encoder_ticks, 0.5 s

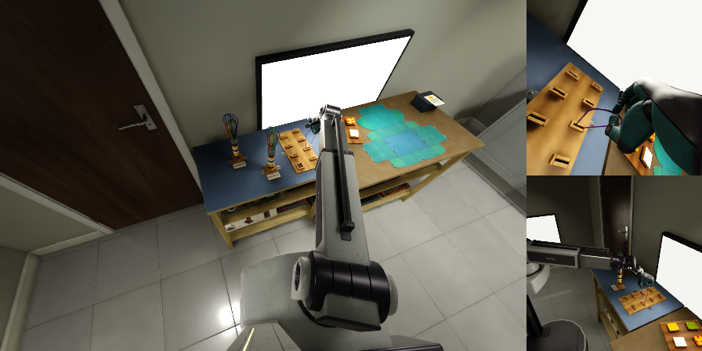R joints 14 84 142 10 -47 -28, 760 -149 157, 2 -13 -99, 99 13 0, 0, tips 18 39 103, 20 52 102, 7 34 80, -8 30 72, -17 31 64. Torso joints 705. Base. Camera 24 165 892, 55 -4 -84, -8 -100 0
2211,3001,142,2161,1510,1724,0,18,39,103,20,52,102,7,34,80,-8,30,72,-17,31,64,705,0,0,2048

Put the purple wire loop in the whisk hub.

2195,3075,127,2123,1444,1778,0,18,39,102,20,50,101,7,34,79,-8,30,71,-17,31,65,705,0,0,2048
